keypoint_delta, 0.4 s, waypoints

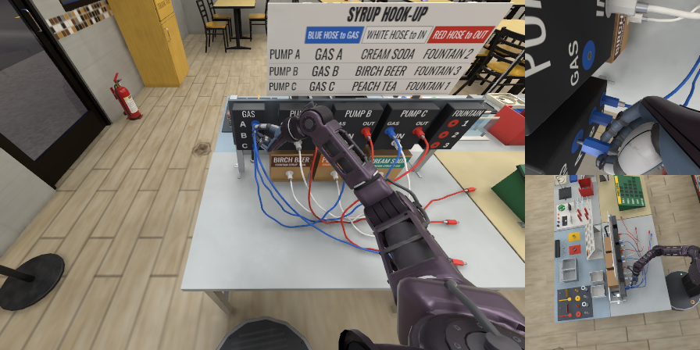R -17 373 505, -85 3 53, 0 100 -6, 10, tips 12 25 104, 20 49 105, 4 47 105, -8 36 47, -18 35 43. Base. Head -9 49. Camera 663, 0 75 66, 100 0 0

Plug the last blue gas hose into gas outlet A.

R500500503501509501501489502t504517495i499491497m500491496r500500500l500500500 B500500500 E500500
